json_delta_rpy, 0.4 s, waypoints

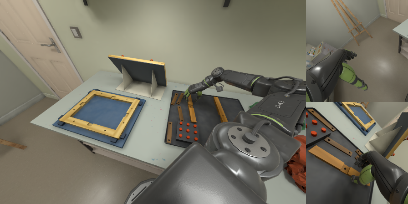R 318 -580 55, -1 -1 -100, 71 71 -1, 37, tips 15 21 124, 21 73 125, 4 73 126, -12 74 122, -27 75 109. L 297 448 422, 0 0 -100, -82 -57 0, 96, tips 15 12 123, 21 -106 124, 4 -106 125, -13 -107 122, -28 -104 102. Base. Head -38 45. Camera 83 -51 549, 55 -44 -71, -62 -78 0

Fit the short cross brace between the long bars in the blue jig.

{"right": {"position": {"x": -0.8, "y": -1.1, "z": -30.8}, "grip": 0.39, "thumb": {"thumb_x": 0.1, "thumb_y": -0.3, "thumb_z": 0.1}, "index": {"index_x": 0.0, "index_y": 0.2, "index_z": 0.0}, "middle": {"middle_x": 0.0, "middle_y": 0.2, "middle_z": -0.1}, "ring": {"ring_x": 0.0, "ring_y": -0.1, "ring_z": 0.0}, "little": {"little_x": -0.1, "little_y": -0.2, "little_z": 0.0}}, "left": {"position": {"x": -0.2, "y": -0.1, "z": 0.1}, "rotation": {"roll": -0.1, "pitch": 0.1, "yaw": 0.0}}}
